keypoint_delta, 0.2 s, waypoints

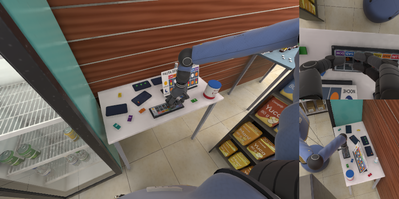R 185 659 552, 0 100 0, -91 0 -40, 21, tips 0 -22 159, 15 21 160, -15 21 160. Base. Camera 685, 0 74 67, 100 0 0

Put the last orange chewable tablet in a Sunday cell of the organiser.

R497466509497501499508501497t500502500i500499500m500499500 B500500500
